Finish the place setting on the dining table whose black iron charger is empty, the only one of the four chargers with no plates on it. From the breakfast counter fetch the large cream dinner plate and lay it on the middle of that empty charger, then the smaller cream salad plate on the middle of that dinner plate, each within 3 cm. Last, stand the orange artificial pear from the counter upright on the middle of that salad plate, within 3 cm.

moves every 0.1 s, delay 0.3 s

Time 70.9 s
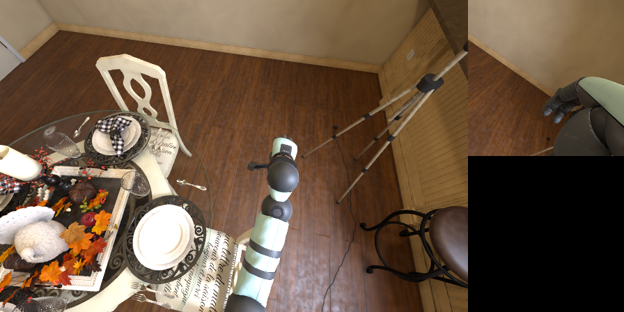C562 R535655332506597522528477593076t515502625i525593626m505593626r485593622l463592608e504643221 E509562

B531437447
B531436447
B532435446
B532434446
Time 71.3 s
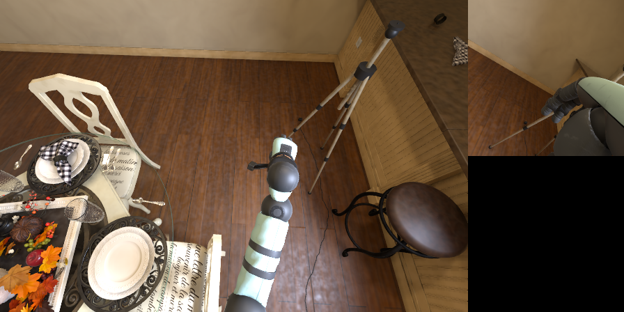C562 R535655332506597522528477593076t515502625i525593626m505593626r485593622l463592608e504643221 E509562

B532434446
B532434446
B532435446
B531436447
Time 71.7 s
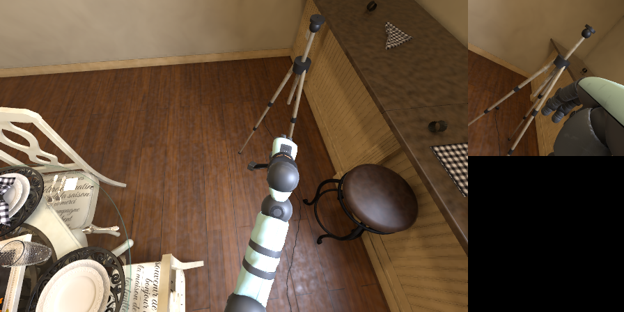C562 R535655332506597522528477593076t515502625i525593626m505593626r485593622l463592608e500643220 E509562

B530438448
B530439449
B530440450
B529441452
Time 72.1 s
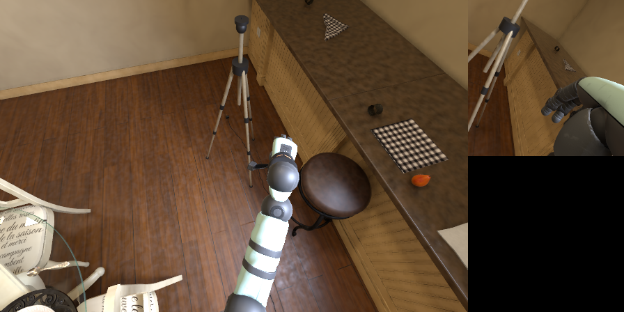C562 R535655332506597522528477593076t515502625i525593626m505593626r485593622l463592608e504643221 E509562

B528444454
B527447455
R500500500 B525449457
B524451460
